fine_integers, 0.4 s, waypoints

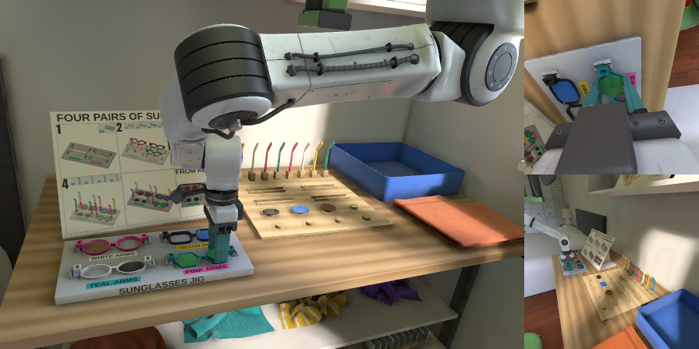R 524 322 39, 0 0 -100, -99 -14 0, 41. Base. Camera -172 419 508, 90 -23 -37, -21 -97 9
52441,32176,3854,23714,-20580,-24,4070,0,0,0

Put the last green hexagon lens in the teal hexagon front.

52433,32172,3847,23805,-20472,-33,5243,29,20,0
